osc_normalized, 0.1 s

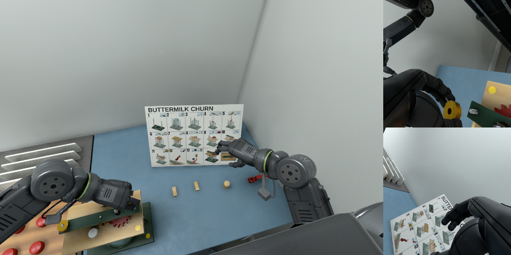R 364 -189 308, 35 24 -91, 74 52 42, 42, tips 13 12 105, 20 67 106, 5 66 105, -8 34 55, -18 33 50. L 317 121 278, 20 -12 -97, 48 88 -1, 23, tips 13 -20 105, 20 -56 105, 6 -56 105, -9 -36 47, -18 -35 43. Base. Camera 125 -18 809, 60 -15 -79, -25 -97 0

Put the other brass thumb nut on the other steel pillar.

[0.000, 0.000, 0.000, 0.000, 0.000, 0.000, -0.03, 0.000, 0.000, 0.000, 0.000, 0.000, 0.000, 0.000, 0.000, 0.000, 0.000, 0.000, 0.000, 0.000, 0.000, 0.000, -0.005, 0.000, -0.011, 0.000, 0.000, 0.000, 0.80, 0.000, 0.000, 0.000, 0.000, 0.000, 0.000, 0.000, 0.000, 0.000, 0.000, 0.000, 0.000, 0.000, 0.000, 0.000, 0.000, 0.000, 0.000]
